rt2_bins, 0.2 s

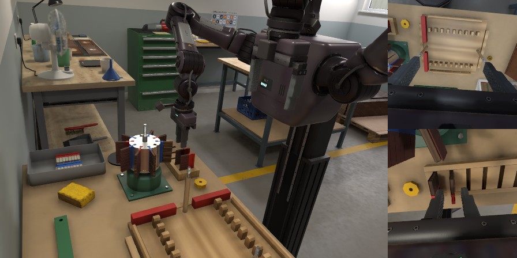R 393 -130 121, 0 0 -100, 0 -100 0, 29. L 375 239 424, 0 0 -100, 0 100 0, 110. Base. Camera 812 688 609, -45 -79 -43, -89 46 9

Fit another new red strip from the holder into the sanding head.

0 128 128 122 128 128 128 188 127 128 128 128 128 128 0 128 128 128
